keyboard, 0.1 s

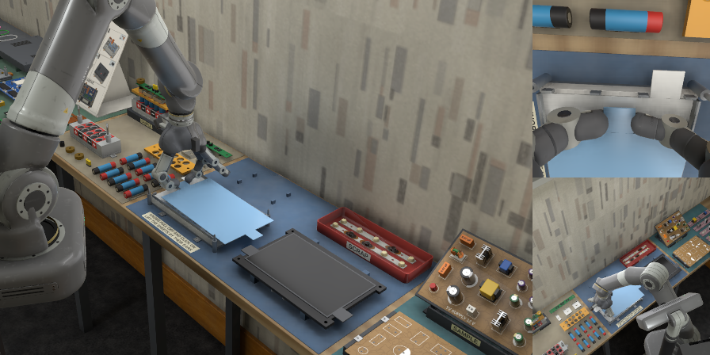R -184 859 1438, -1 100 1, 74 0 68, 20, tips 0 -24 158, 30 116 165, 0 19 160, -30 116 164. Base. Camera 899, 2 50 86, 100 -3 0

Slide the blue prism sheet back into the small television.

> a9 r1 w8 x14
